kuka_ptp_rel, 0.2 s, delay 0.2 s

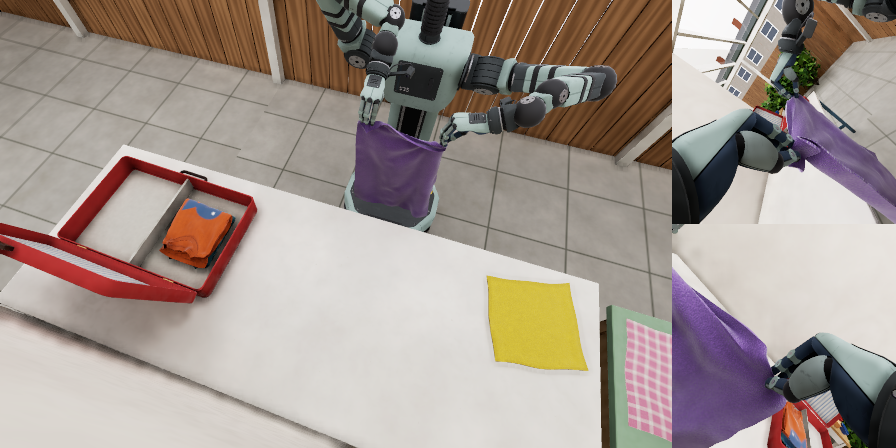R joints 161 25 73 133 73 4 16, 430 -79 368, 42 2 -91, 90 2 42, 2, tips 13 24 104, 18 39 104, 3 38 106, -11 39 102. L joints 143 62 64 111 27 -45 -77, 424 126 369, 9 -41 -91, -19 89 -41, 0, tips 12 -29 105, 18 -41 105, 3 -42 107, -10 -38 102. Torso joints 688. Base. Camera 1141 65 1082, -46 -16 -87, -32 95 0

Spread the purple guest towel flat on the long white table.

R: PTP_REL {A1 -4.85, A2 -2.74, A3 -3.11, A4 -0.05, A5 -0.58, A6 5.50, A7 2.98}
R: GRIP(0.0)
L: PTP_REL {A1 -3.80, A2 -1.33, A3 -2.42, A4 -0.78, A5 -1.69, A6 2.18, A7 -4.14}
L: GRIP(0.1)
SET_torso({t1 1.4})
